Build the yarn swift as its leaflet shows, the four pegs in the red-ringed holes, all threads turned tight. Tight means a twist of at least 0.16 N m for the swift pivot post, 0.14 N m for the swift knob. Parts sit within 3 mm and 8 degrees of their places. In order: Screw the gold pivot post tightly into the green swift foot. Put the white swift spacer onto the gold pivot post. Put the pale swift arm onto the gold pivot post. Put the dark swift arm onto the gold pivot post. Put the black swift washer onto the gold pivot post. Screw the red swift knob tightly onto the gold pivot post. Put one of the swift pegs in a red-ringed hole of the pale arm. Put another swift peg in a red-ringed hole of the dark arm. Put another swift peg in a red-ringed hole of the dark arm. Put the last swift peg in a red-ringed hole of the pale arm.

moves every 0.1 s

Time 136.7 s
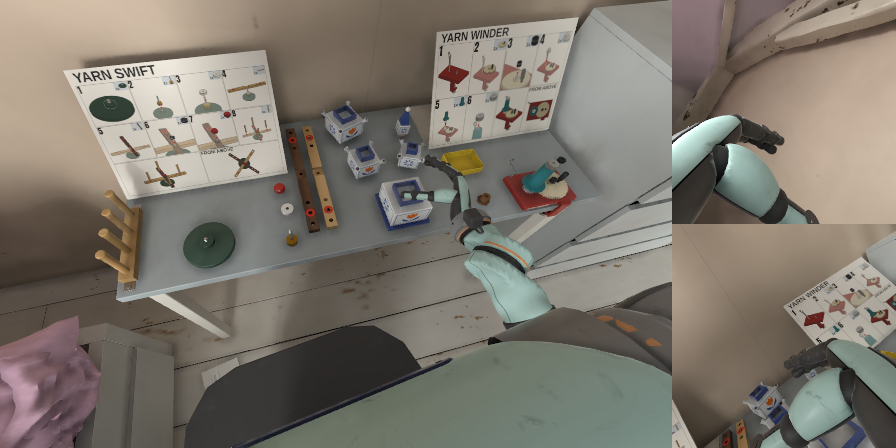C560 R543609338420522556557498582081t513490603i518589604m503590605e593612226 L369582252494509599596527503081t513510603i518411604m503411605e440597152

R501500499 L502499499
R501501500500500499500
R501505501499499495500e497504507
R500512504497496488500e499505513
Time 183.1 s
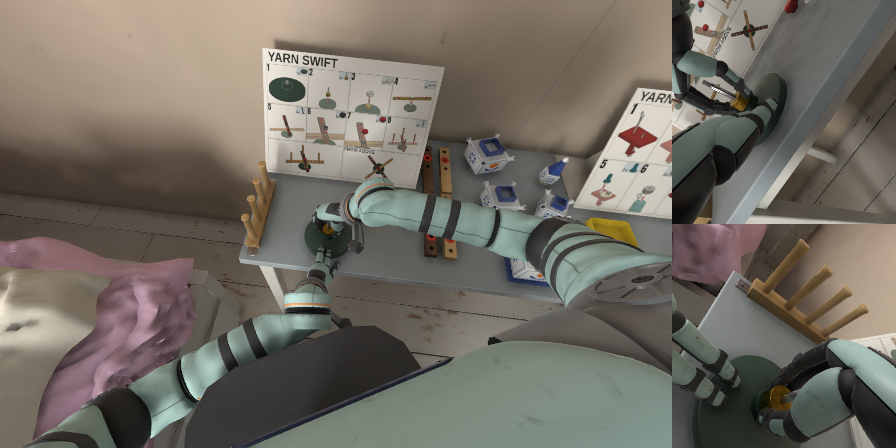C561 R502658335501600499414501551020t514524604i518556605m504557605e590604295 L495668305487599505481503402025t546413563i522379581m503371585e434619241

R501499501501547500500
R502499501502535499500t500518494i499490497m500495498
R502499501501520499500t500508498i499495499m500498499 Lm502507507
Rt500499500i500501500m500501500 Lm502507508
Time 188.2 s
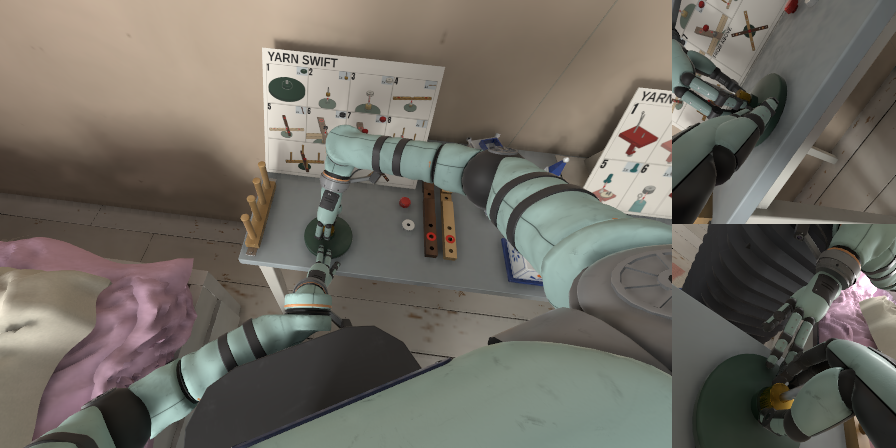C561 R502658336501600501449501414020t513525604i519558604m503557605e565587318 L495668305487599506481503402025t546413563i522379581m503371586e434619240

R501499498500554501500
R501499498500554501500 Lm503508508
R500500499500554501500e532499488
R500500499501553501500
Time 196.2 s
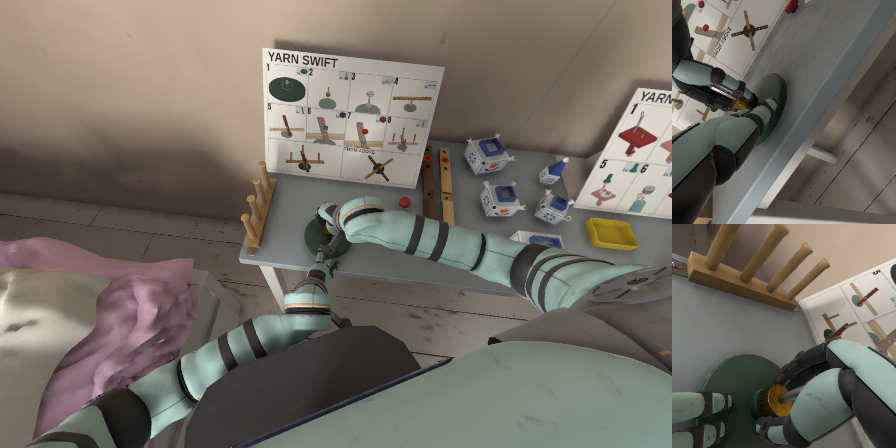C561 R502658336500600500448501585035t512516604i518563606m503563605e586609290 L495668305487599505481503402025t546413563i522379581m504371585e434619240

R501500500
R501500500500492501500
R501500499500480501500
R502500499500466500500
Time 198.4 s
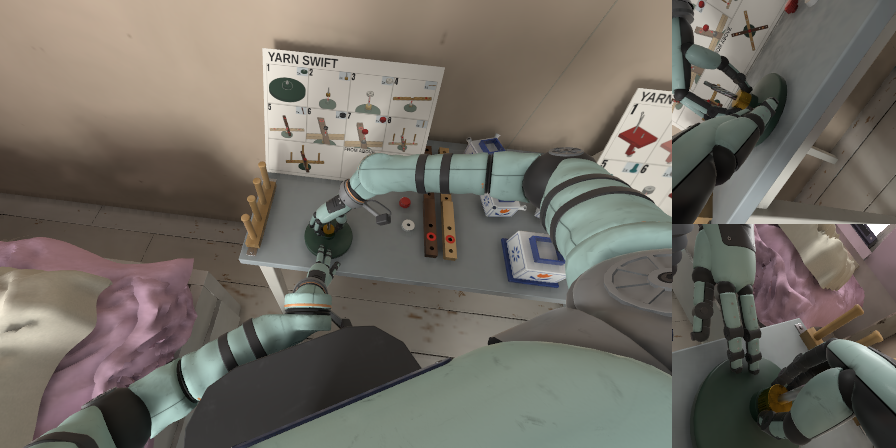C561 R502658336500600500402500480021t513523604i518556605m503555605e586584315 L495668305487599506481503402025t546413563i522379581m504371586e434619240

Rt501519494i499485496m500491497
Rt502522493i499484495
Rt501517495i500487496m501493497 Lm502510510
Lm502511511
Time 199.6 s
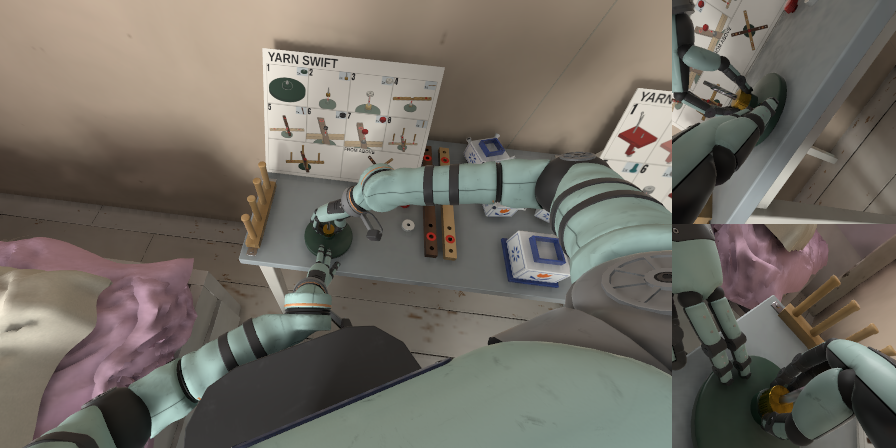C561 R502658336500600500401500516019t510523604i519555605m503555605e590584313 L495668305487599505481503402025t546413563i522379581m504371585e434619240

R501500499499525500500 Lm502509509
R501499500500524500500
R501499501501512501500
Rt510525490
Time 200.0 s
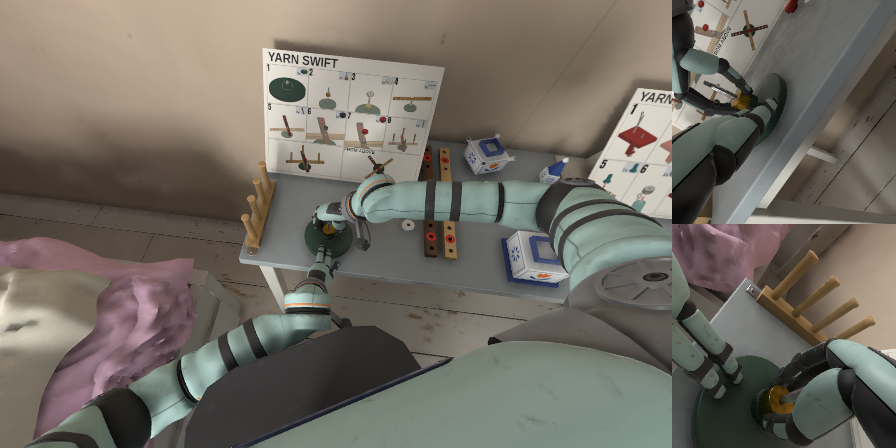C561 R502658336500600500409500541019t509523604i519554605m503555605e592590307 L495668305487599505481503402025t546413563i522379581m504371585e434619241

hold
hold
R501500500500508500500 Lm502510510
R501500500500519500500t511525491i497484494
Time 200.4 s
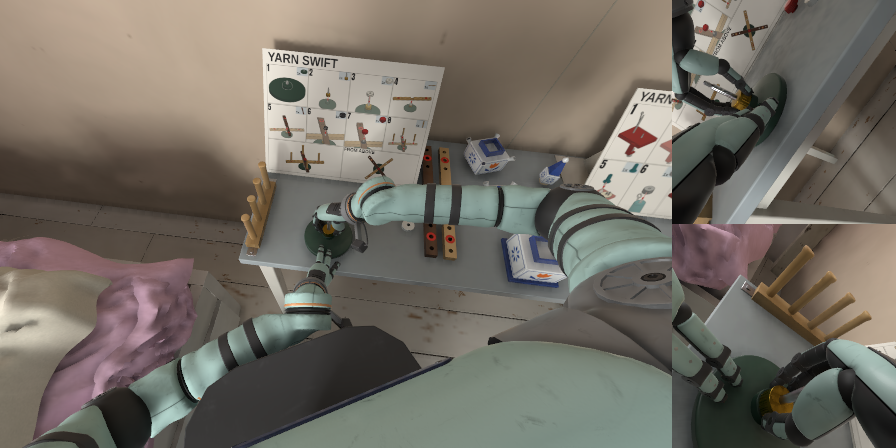C561 R502659336500600500411500545019t509523604i520554605m503555605e592592306 L495668305487599505481503402025t546413563i522379581m504371585e434619241

R501499500500518500500
R502499500500509500500
R502500501 Lm502509509
Rt512526490
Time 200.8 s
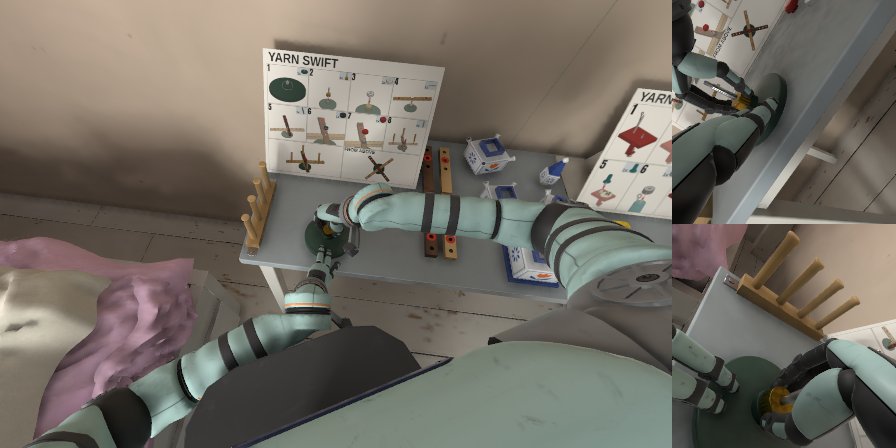C561 R502658336500600500419500559020t510522604i518554605m503555605e591597302 L496668305487599505481503402025t546413563i522379581m504371585e434619241

hold
R502499501501506500500
R502499501500514500500
R502500500500514500500 Lm502509510
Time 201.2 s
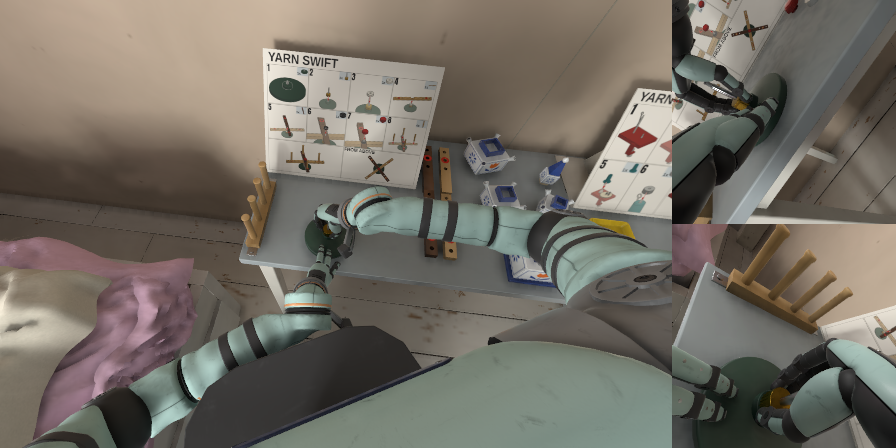C561 R502658336499600500427500568017t518524604i518553605m503555605e591599299 L496668305487599505481503402025t546413563i522379581m504371585e434619241

hold
Rt498518493m501489496 Lm501510510
R504499500500501500500t493511496i500485495m501489497 Lm500511511
hold
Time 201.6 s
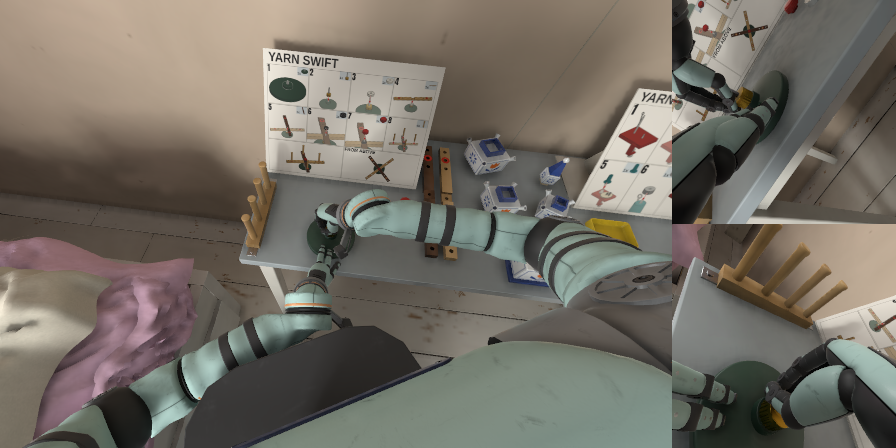C561 R501658336500600500430500572000t524543597i517548604m503551605e590601297 L496668305487599505481503402025t546413563i522379581m505371585e435619240

Rt492505499i500486495m501490497 Lm499510510
R504499498500494500500t492507497i499486494m501489496
R504500498500486500500t495507497i499486494m501489496
R504500499500484500500t495503499i499490496m501492497
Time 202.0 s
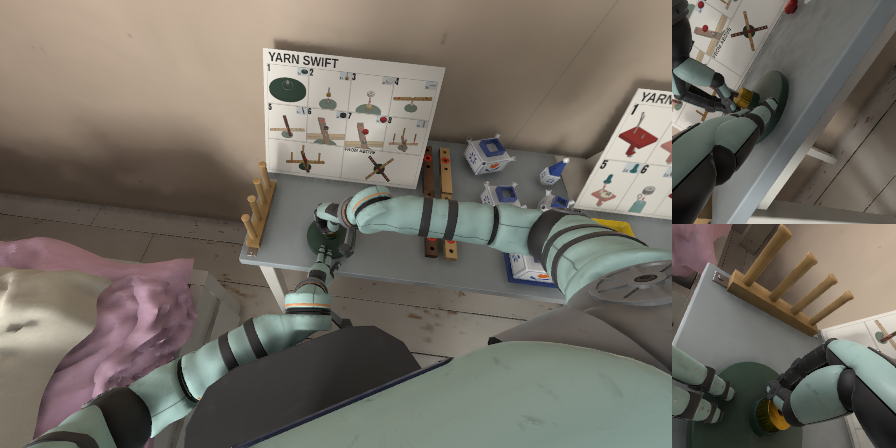C561 R501658336499600501422499562000t524545597i518546604m503549605e591599299 L496668305487599505480503402025t546413563i522379581m505371585e435619240

R505500498499488500500t493488504i500502499m500503499
R504500498499493499500t491472507i500515501m500512500 Lm499510509
R504500498t490469507i501518501m500516500
R505501499500499500500t488464506
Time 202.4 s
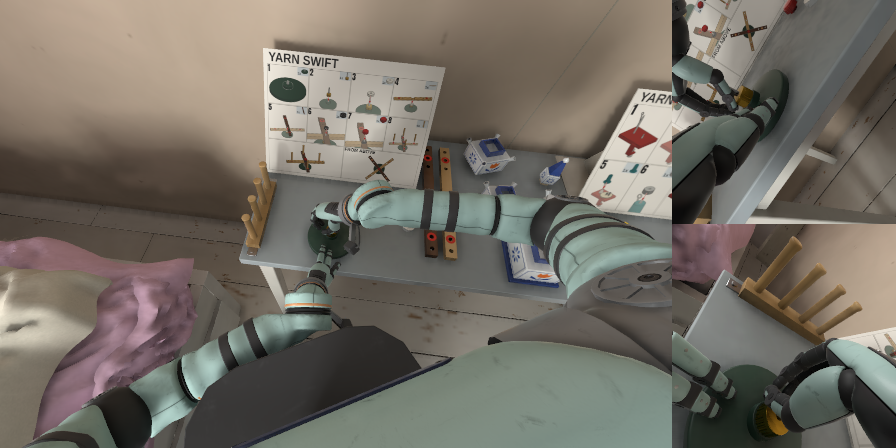C561 R501658336500600500417500555010t522539598i518562605m504562605e592595303 L496668305487599505480503402025t546413563i522379581m506370585e435619241

Rt487462505 Lm497510510
Rt485458504
Rt484456502
Rt484456499 Lm495511510
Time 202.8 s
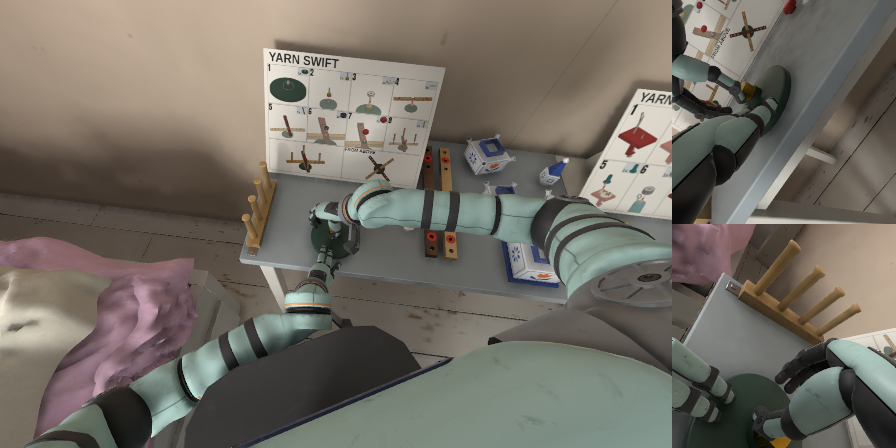C561 R501657336499600500417499556032t519521603i518565605m504566605e592595303 L496668305487599505480502402025t546413563i522379581m506370585e435619241

Rt482463495
Rt499501500 Lm496511510
Rt507517504 Lm497511511
Rt508520504 Lm497512511
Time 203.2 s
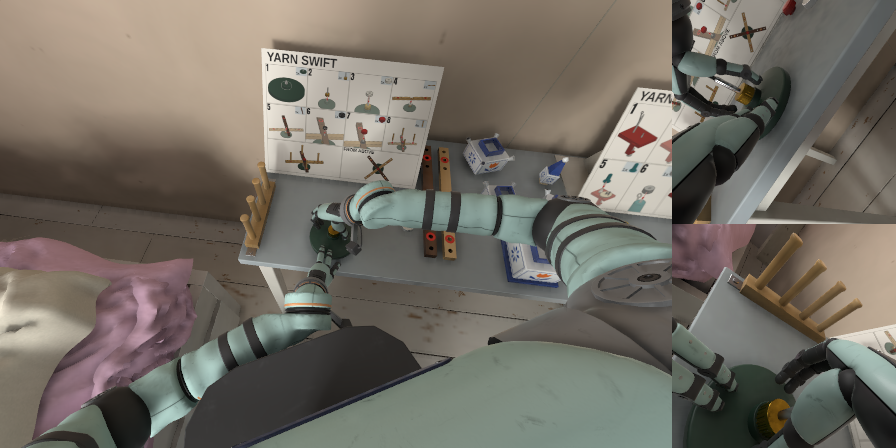C561 R502658336500600500417500555052t509501604i518565605m504566605e591595302 L496668305487599505480503402025t546413563i522379581m504371586e434619240

Rt505515501 Lm497511511
Rt503508500 Lm497510510
Rt502504500
R502499499t501504500 Lm496511510
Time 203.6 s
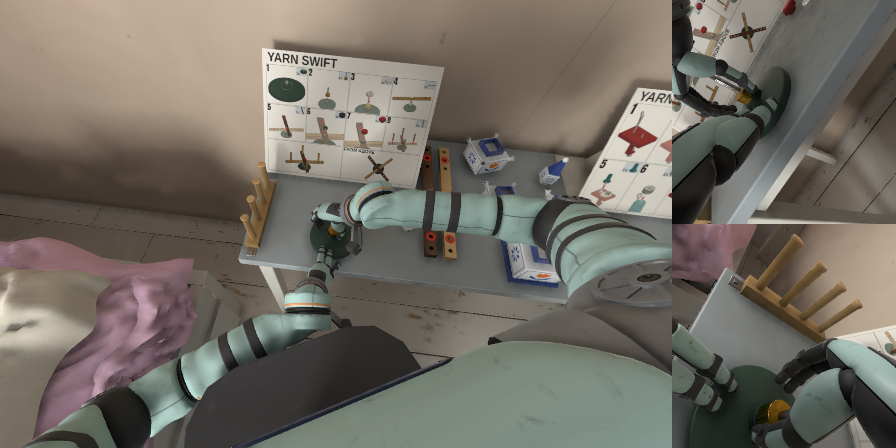C561 R502658336500600500417500555043t512510605i518565605m504566605e591595303 L496668305487599505480503402025t546413563i522379581m504371586e434619241

R504499499
R507499499t500504499
R508499499
R508499498t500501500 Lm496510510
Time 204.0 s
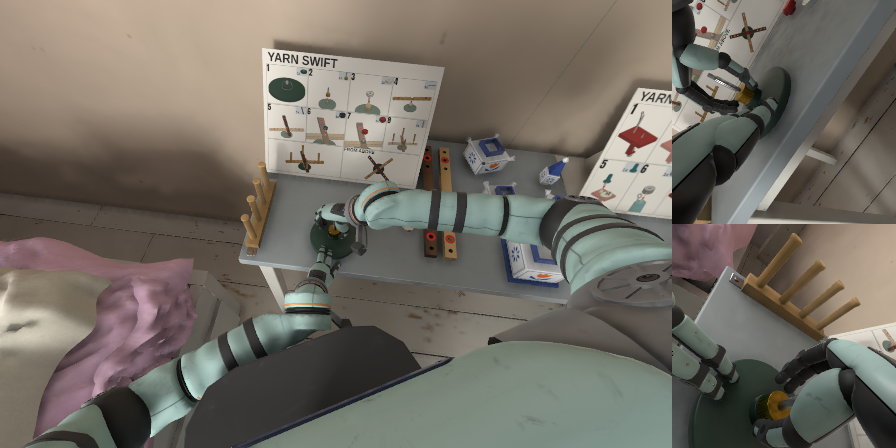C561 R504658335500600500416500555039t513515604i518565605m504566605e593594302 L496668305487599505480503402025t546413563i522379581m504371586e434619241

Rt500499500
hold
Rt500499500
R501500500
R502500500500497500500
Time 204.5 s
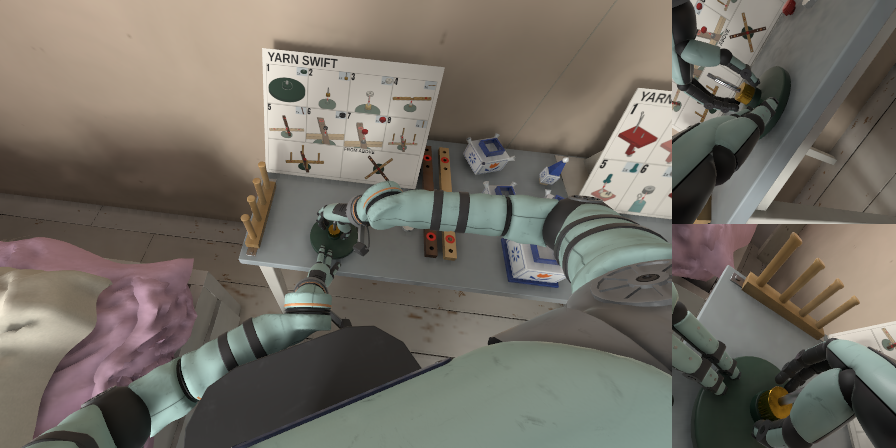C561 R505658335500600500416500554039t513514604i518565605m504566605e594594302 L496668305487599505480503402025t546413563i522379581m504371586e434619241

R502500499500487500500t500506500i500496500m500498500
R501500499500478500500t500500501i500499500m499500500
R502500501500477500500t500507500i500495500m500497500
R502500501500478500500t500501500i500498500m500497500 Lm496510509
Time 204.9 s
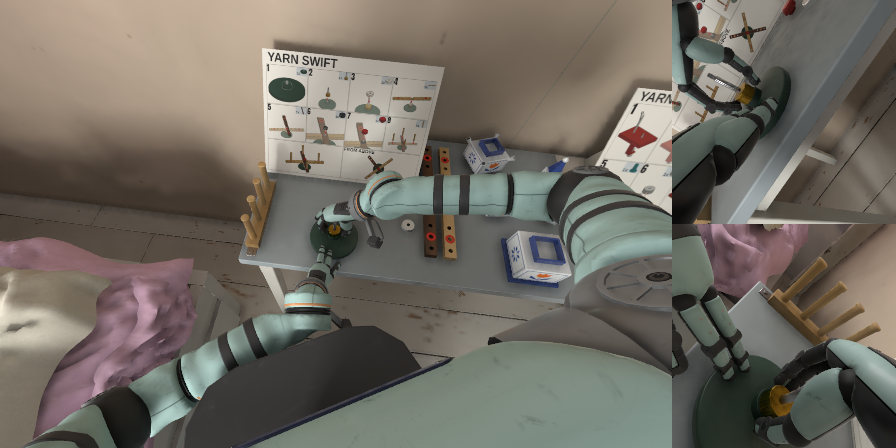C561 R505658335500600500404500527033t513518605i518562605m503564605e594586309 L496668305487599505480503402025t546413563i522379581m504371586e434619241

R501499500500476500500t500504499i500497500m500498500
R502499501499477500500t500499500i500501500m500499500
R501499501499486500500i500501500
Ri500501500
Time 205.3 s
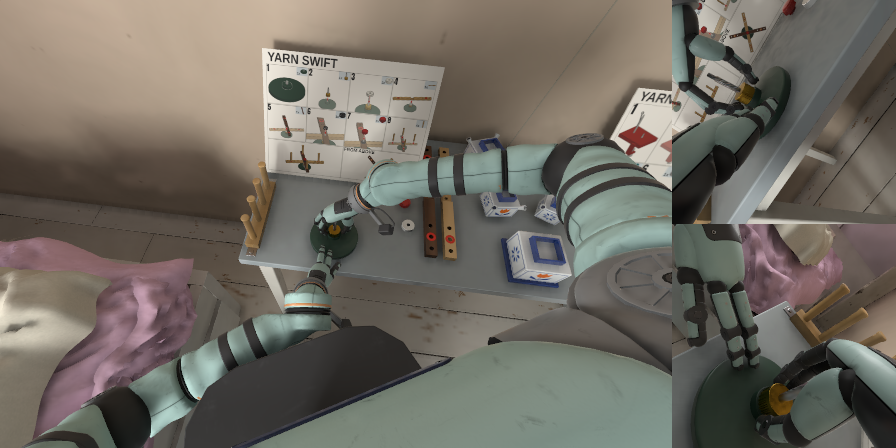C561 R506659335500600500400500501031t513518604i518562605m503562605e590578315 L496668305487599505480503402025t546413563i522379581m504371586e434619240

hold
Rt500503500i500497500m500497500
Rt500505500i500495500m500495500
Lm496510510
Rt500504500i500495500m500495500
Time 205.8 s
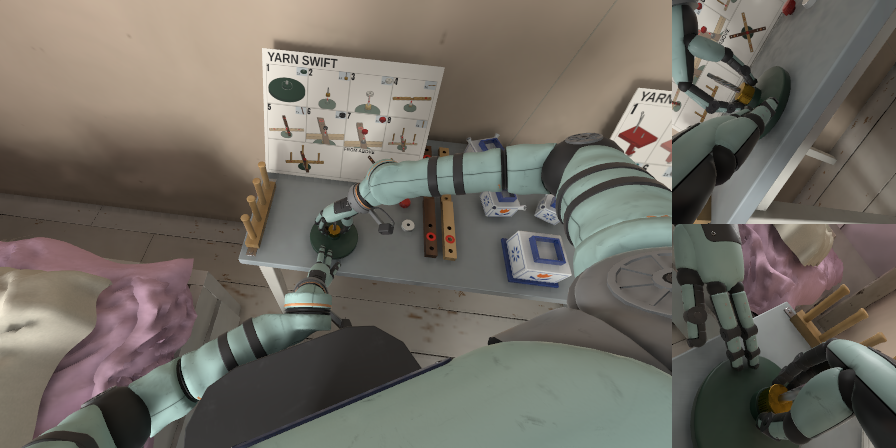C561 R505658336500600500400500501025t513521605i518558605m503558605e589578316 L496668305487599505480502402025t546413563i522379581m504371585e434619240

Rt500499500i499500500m500495500
Rt500501500i500499500m501500500
Rt501511497i500493498m500498499
Rt502520494i500487496m500495498
Rm500494498
Rt501519494i499487496
Rm500493497
hold
Rt502520493i499487496
Ri499486496m501494498
Rt502521493
hold
R500498499t502522492i499485495m500493497
hold
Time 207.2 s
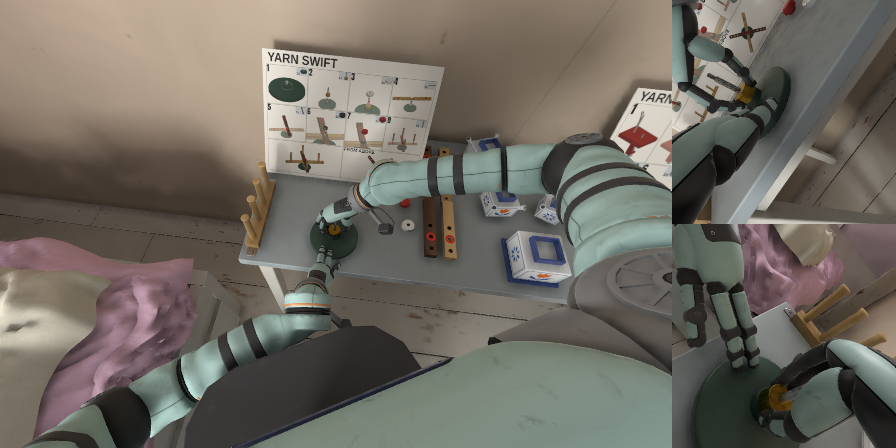C561 R505658335500600500400500501020t513523604i518556605m503556605e589578316 L496668305487599505480503402025t546413563i522379581m504371586e434619240

Rt502523492
Ri499485495 Lm497511509
Rt502524491i499484495m501493498
R501499499500510500500t502525490
R500499499500524500500i498484494 Lm497512510
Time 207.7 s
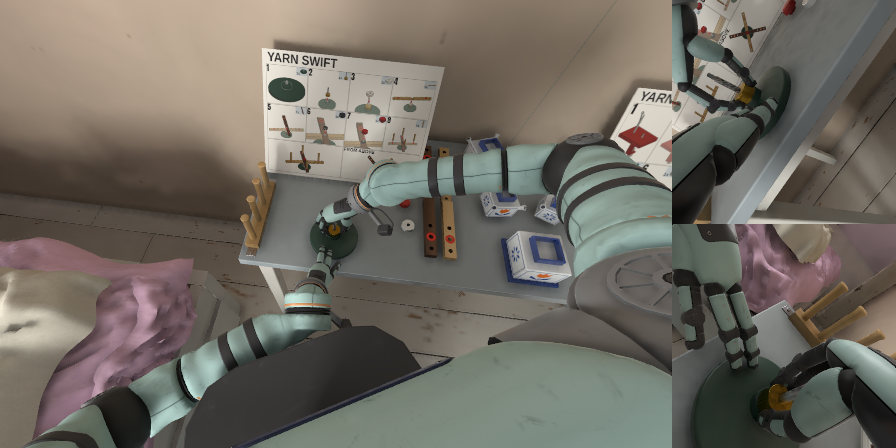C561 R505658335500600500400500507020t513523604i519556605m503555605e590578315 L496668305487599505480502402025t546413563i522379581m504372585e434619240

R500499499501523500500t503525490i498483494m501492497 Lm497511510
R500498500501512501500
Lm497510510
Rt509526490i498485494
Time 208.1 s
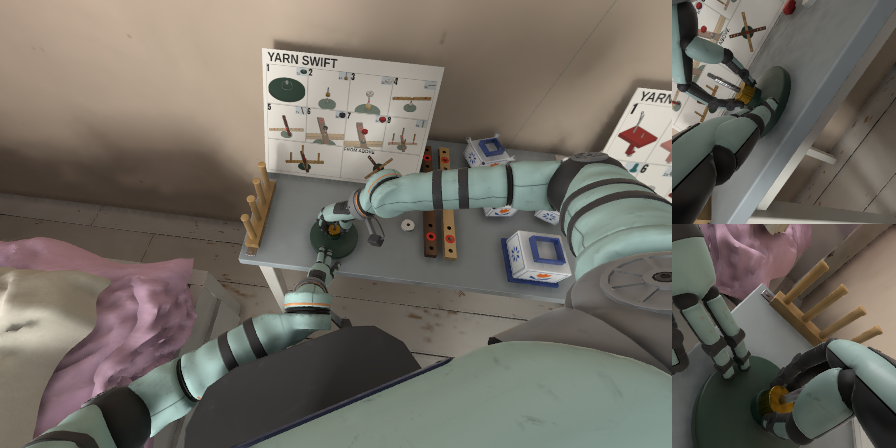C561 R505658335500600500404500528019t509523604i519554605m504556605e593582312 L495668305487599505480502402024t546413563i522379581m503372585e434619241

hold
R501499500500506500500 Lm497511511
R501499500500514500500 Lm497510510
R501499501500514500500t510527490
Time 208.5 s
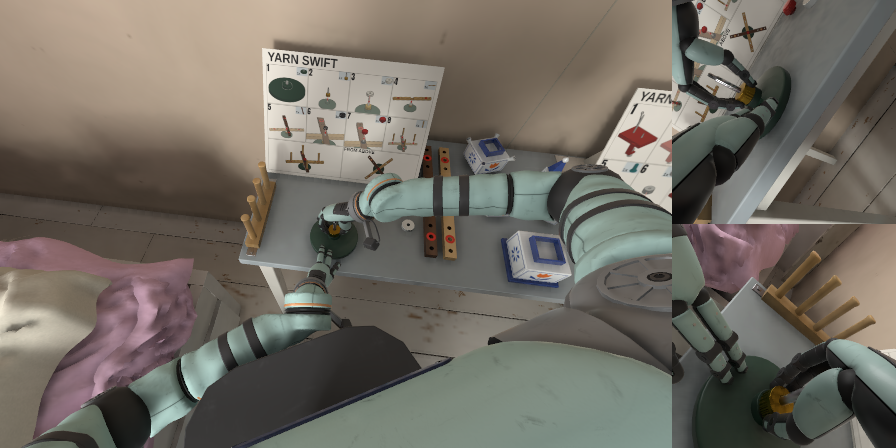C561 R505658335500600500407500537019t508523604i519554605m504556605e594586309 L496668305487599505480503402025t546413563i522379581m503372586e434619241

R501499501 Lm498509509
Rt514527490m500490496
hold
hold
R501499501500506500500t515527489m499491496
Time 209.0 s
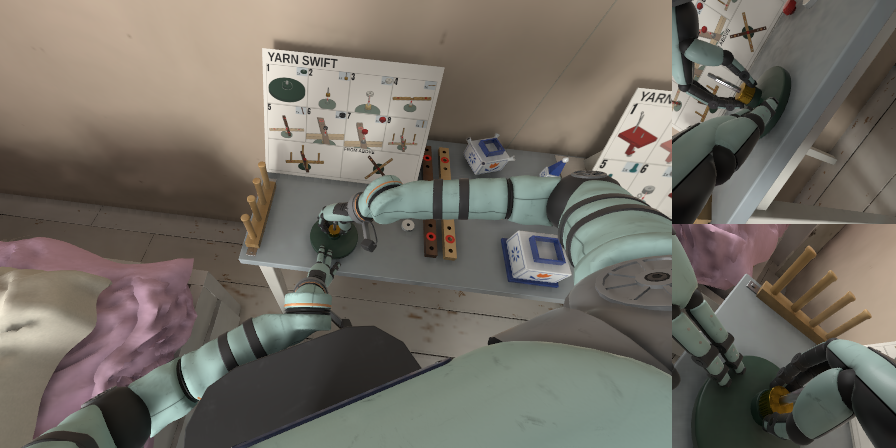C561 R505658336500600500410500543020t508523604i519554605m504556605e594587308 L496668305487599505480503402025t546413563i522379581m503371586e434619241

R501499500500515500500
R500499498500514500500 Lm498509509
R500499498500507500500t514527489i498483494m500495498
Lm498509508
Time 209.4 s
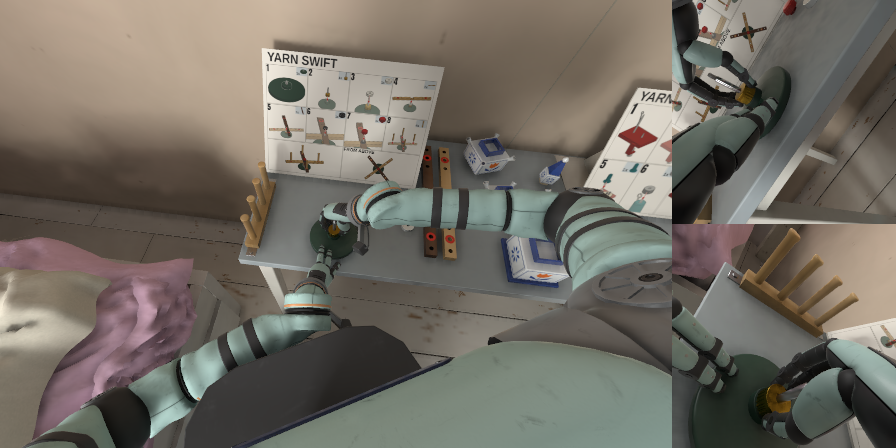C561 R505658336500600500417500556019t509523604i519555605m503554604e594592304 L495668305487599505480503402025t546413563i522379581m503371586e434619240

Lm498508508
Rt515527489
R500499498500506500500
R500499498500514500500t516527488
R499499498500514500500
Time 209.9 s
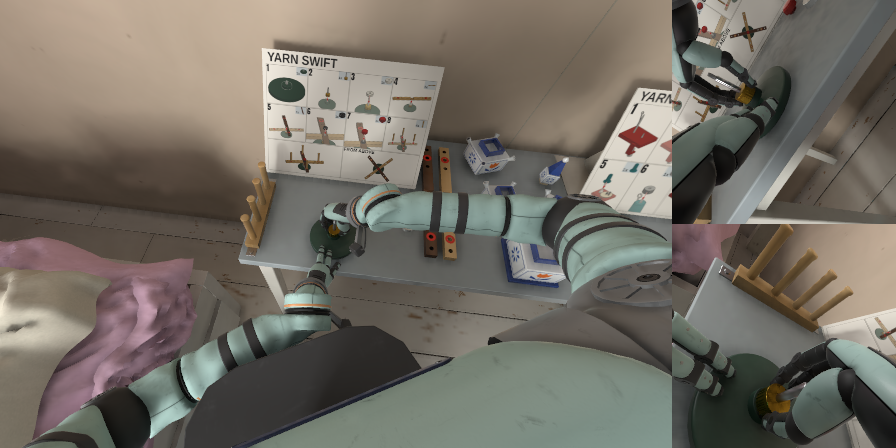C561 R505658336500600500421500561019t509523604i520555605m503554604e594595301 L495668305487599505480503402025t546413563i522379581m503371586e434619240

hold
R500499500500502500500 Lm499508508
Rt496519493i498482493m501490497
R504500499t490507499i498486495m501492498
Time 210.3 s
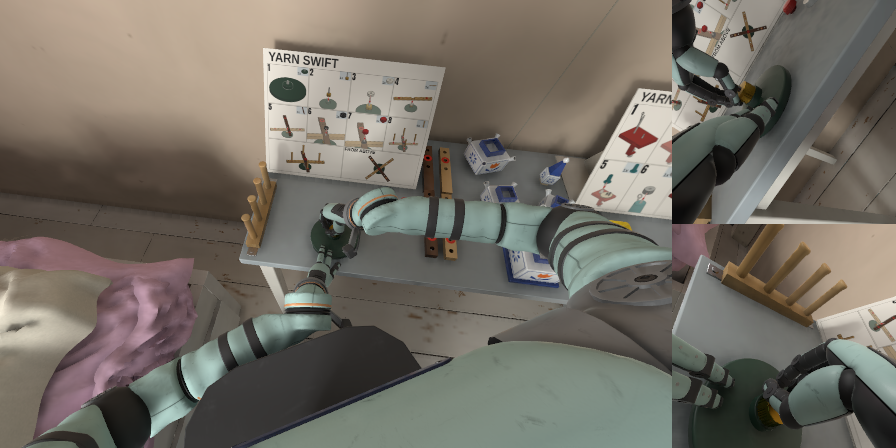C561 R505658336500600500427500569000t526545595i518550604m503552603e593597300 L496668305487599505480503402025t546413563i522379581m505371586e434619240

R505500498500495500500m501493498
R505500498500486500500t494503500i499486495m501493498 Lm497509508
R505500498500484499500t494498502i500489496m501495499
R505500498500489499500t493485506i501500499m501504500 Lm496509508
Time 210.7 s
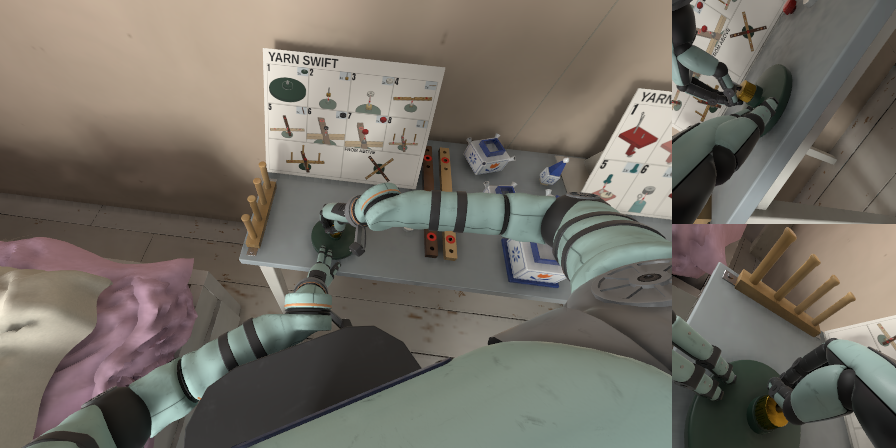C561 R505658336500600501418499557000t524548596i517549605m503549604e594593303 L496668305487599505480503402025t546413563i522379581m505371585e434619240

R505500498499494500500t491471508i501511501m500511501
Rt490469509i501514501m500511501
Rt488463508i501512501m500511501
R507502498500499499500t487460506m500506500
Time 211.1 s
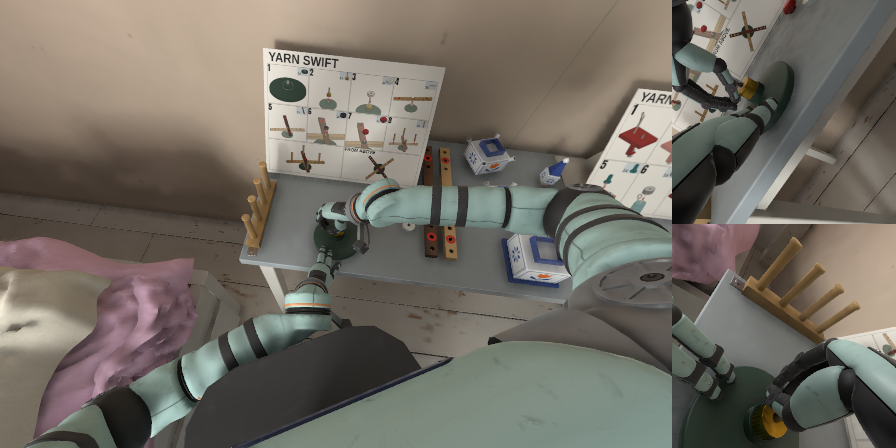C561 R504657336499600500415499553006t521541598i518560605m503560605e594591305 L496668305487599505480502402025t546413563i522379581m504371585e435619241

Rt486457504m500503500 Li500501501
Rt486456502 Lm496508509
Rt487456500
Rt488457498 Li500501502m498506506
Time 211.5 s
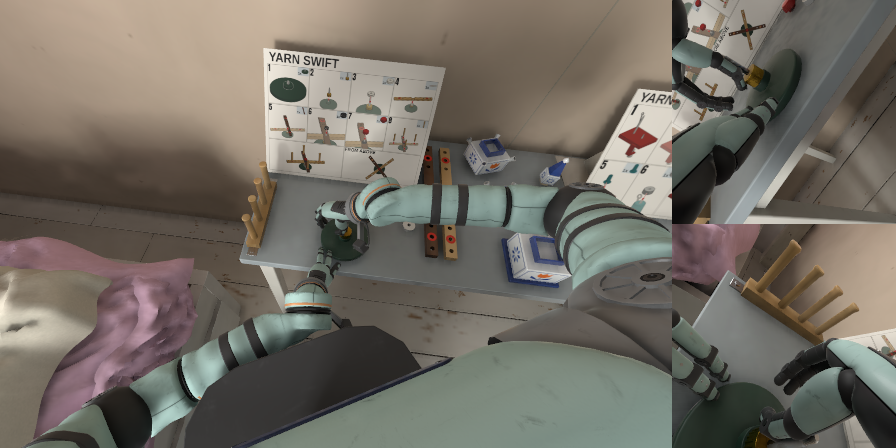C561 R505657336500600500415499552032t513520603i518564605m503564605e595591305 L496669305487599504480502402022t546413563i523379581m501377592e435619241

Rt491466496 Li500500501m502497497
Rt495481496
Rt497491497 Lm503494494
R502500498t499496498 Li500499499m502496496
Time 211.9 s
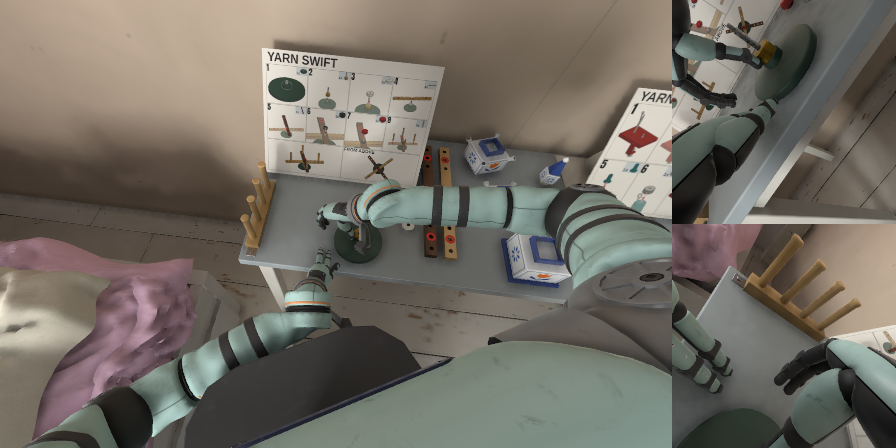C561 R505658335500600500415500553057t507495603i518564605m503564605e594591304 L495669304486599503481500402024t546413563i523379582m503374589e434619240

Rt500500499
Rt501506500 Li500499498
Rt502511500
Rt504514502 Lm500500499
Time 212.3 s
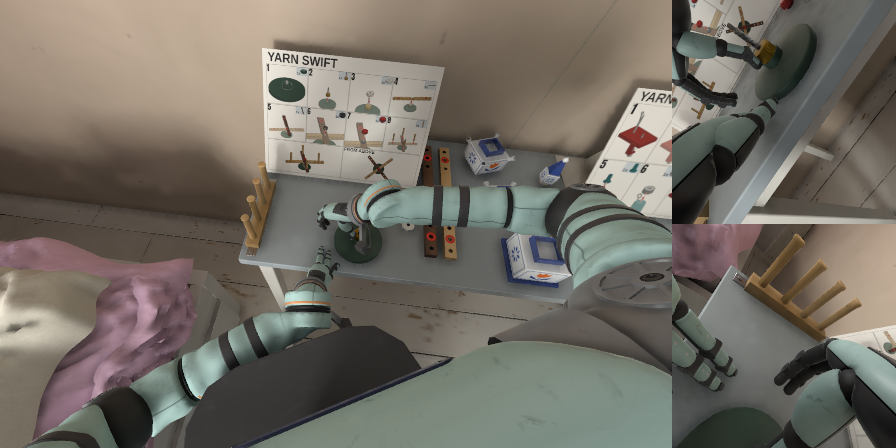C561 R505658336500600500415500552052t508499602i518564605m503564605e594591304 L495669304486599503481500402025t546413563i523380582m504371586e434619240

Rt504515502 Li500499499
Lm500500499
hold
Rt501500500i500503500m500503500 Li500499498
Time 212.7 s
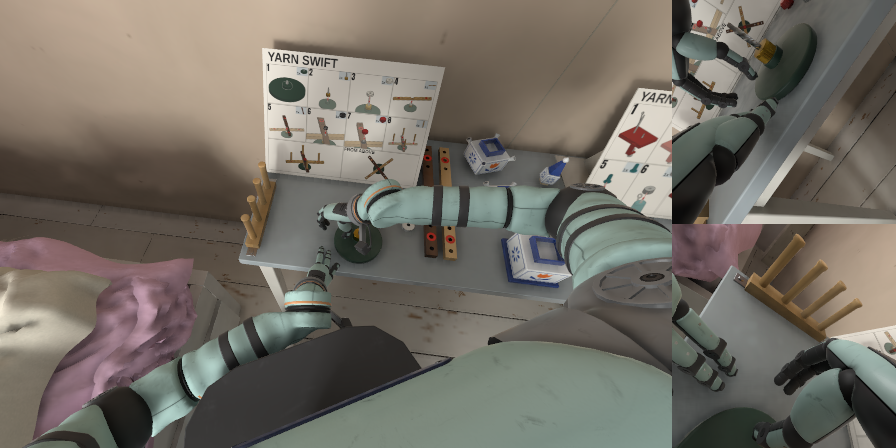C561 R505658335500600500415500552038t512513604i518564605m503564605e594591304 L495669304486599503481500402025t546413563i523379581m504371585e434619240

R501492499500498500500t501497500i500504500m500504500 L501496499
R500480499500496500500 L501490499e495498504
R500471499500494501500 L501487499i500499499e495498504
R500465499500493501500 L500487500e496498503
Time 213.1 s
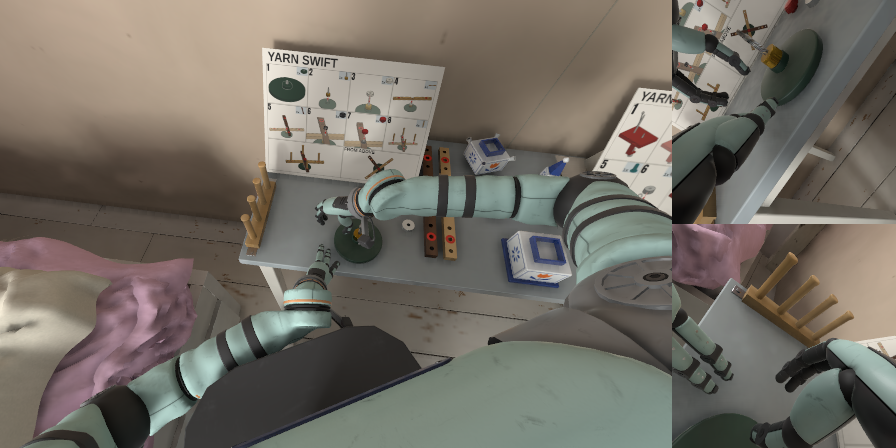C561 R505652335500600500413500548044t513511604i518567605m503568605e596585307 L495666304487599503481500402024t546413563i522380583m504371585e434619241

R504467499500490500500 L500491499
R510475498500487500500 L501496499i500499498
R516485497499484500500
R520494496499483500500
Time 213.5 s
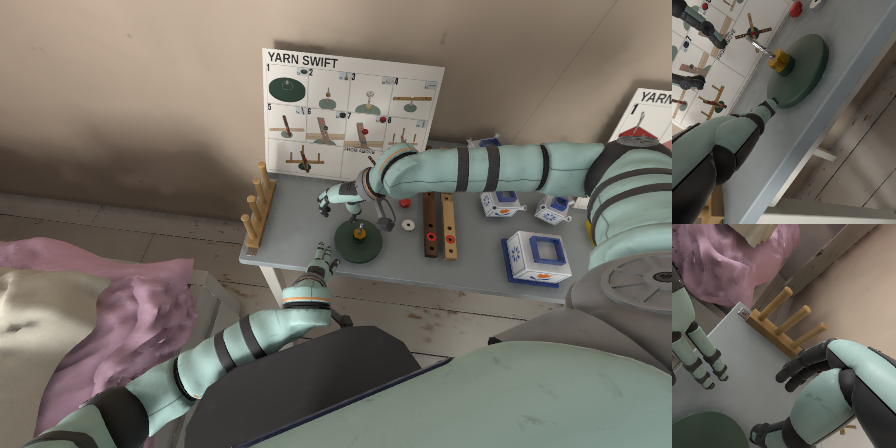C561 R507640335500600501405500533045t513511604i518568605m503568605e600573311 L495663304487599503481500402025t546413563i522379582m504371585e434619241

R523499496500482500500 Li500499499
R524500497500482500500 L501499499i500498498
R521504497499483500500 Li500499498
R517510497499483500500 Li500498498
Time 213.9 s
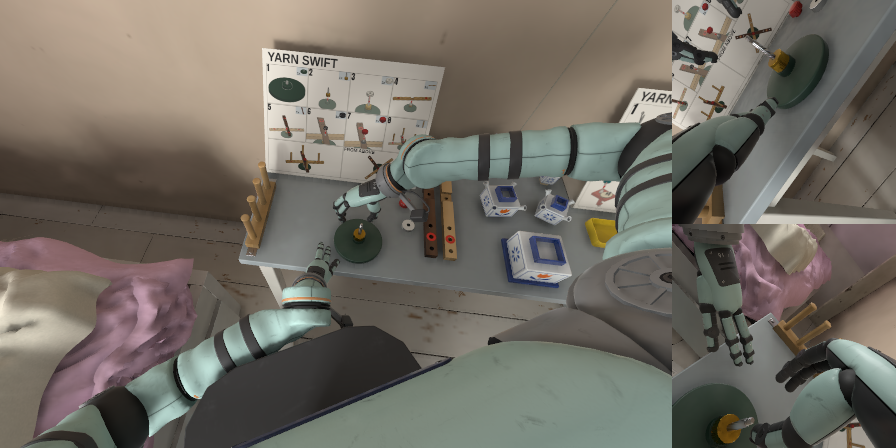C561 R518640333500600500400500503045t513510604i518568605m503568605e604565311 L495663304486599503481500402025t546413563i522379582m504371585e434619240

R511518498500484500500
R505526499500486500500 Li500499498
R502528499500489500500 Li500499498
R502524499500492500500
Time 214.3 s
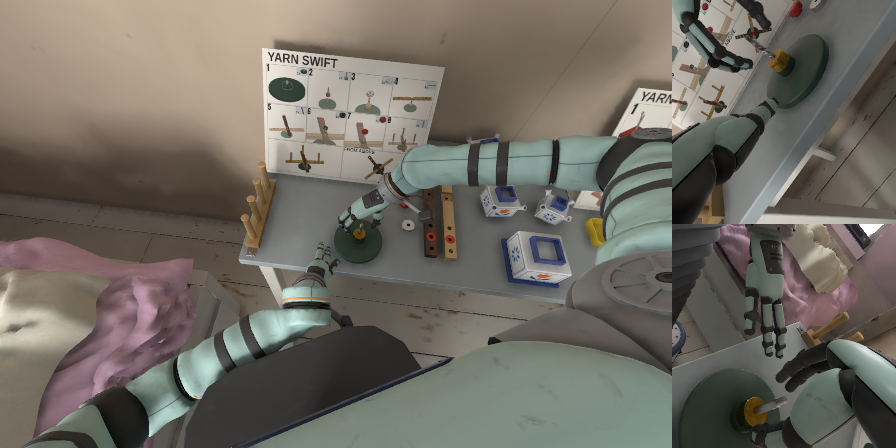C561 R520650333500600500402500481045t513510604i518568605m503568605e602572310 L495663304486599503481500402024t546413563i522380583m504371585e434619240

R502520499500495500500 Li500499499
R501517499
R501512499501499500500
Li500498498
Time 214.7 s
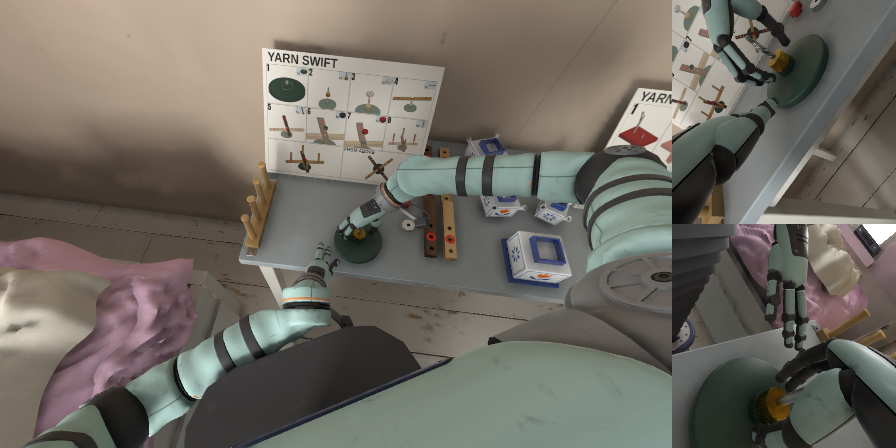C561 R520657332499600500403499477045t513510604i518568605m503568605e599578310 L495663304486599503481500402025t546413563i522380582m504371585e434619240

R501500499500500500500
hold
hold
Re496508498
Re498522489
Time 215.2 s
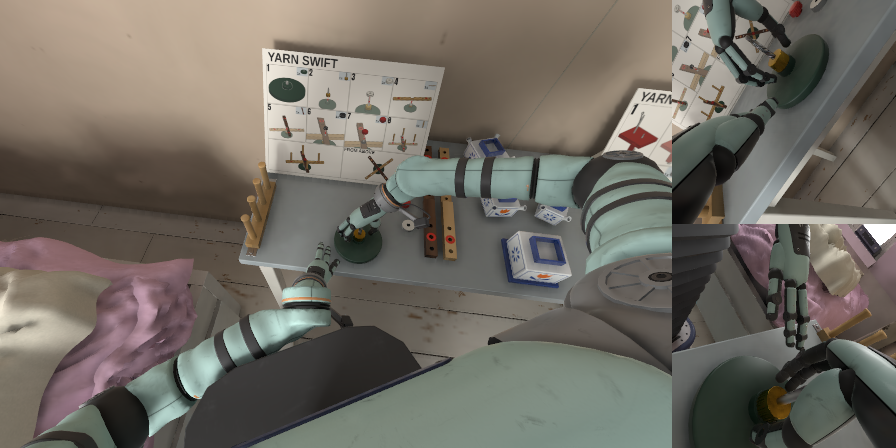C561 R520658333500600500403500476045t513510604i518568605m503568605e599579309 L495663304487599503481500402025t546413563i522379581m504371585e434619240

Re498532482
Re495535478
Re490536477
Re486536476
